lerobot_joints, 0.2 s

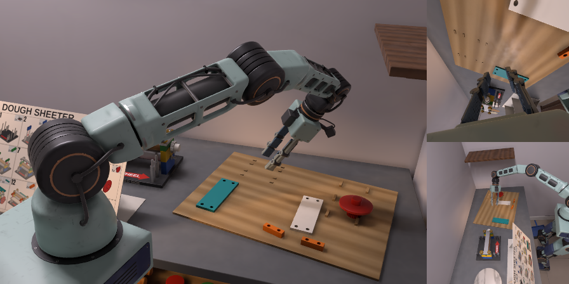R joints 33 71 29 46 2 77 32, 658 -116 931, 0 51 -86, -79 -52 -31, 43. Torso joints 408. Base. Camera -392 -474 1509, 80 41 -44, 47 -88 2
{"j1.pos": 33.3, "j2.pos": 70.7, "j3.pos": 29.0, "j4.pos": 46.4, "j5.pos": 1.6, "j6.pos": 77.0, "j7.pos": 32.0, "grip.pos": 31, "t1.pos": 407.6, "forward.pos": 0.0, "left.pos": 0.0, "turn_left.pos": 0.0}

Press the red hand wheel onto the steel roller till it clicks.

{"j1.pos": 32.5, "j2.pos": 67.5, "j3.pos": 24.3, "j4.pos": 47.5, "j5.pos": -2.2, "j6.pos": 73.1, "j7.pos": 34.2, "grip.pos": 31, "t1.pos": 407.6, "forward.pos": 0.0, "left.pos": 0.2, "turn_left.pos": 0.0}
